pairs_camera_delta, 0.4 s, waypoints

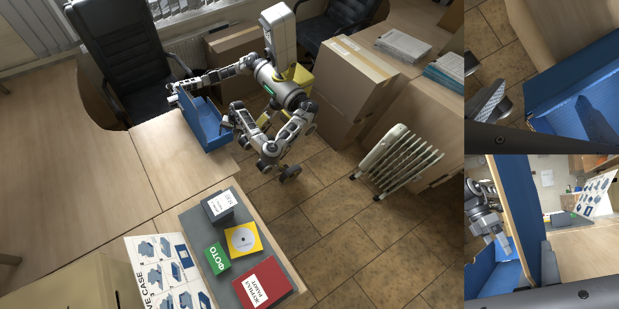R -265 -247 1256, 48 70 -53, -87 39 -28, 3. L -14 -105 1259, -19 58 79, -97 -26 -4, 96. Base. Camera 1806, -4 -53 -85

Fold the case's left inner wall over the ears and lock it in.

R: position x=+1 y=+8 z=+11 rotation rx=+1.4 ry=+0.7 rz=-0.5 grip=-3 | L: position x=-40 y=+35 z=-20 rotation rx=-11.7 ry=+18.8 rz=+27.7 grip=-1 | base forward=+0 left=+0 turn_left=+0.0
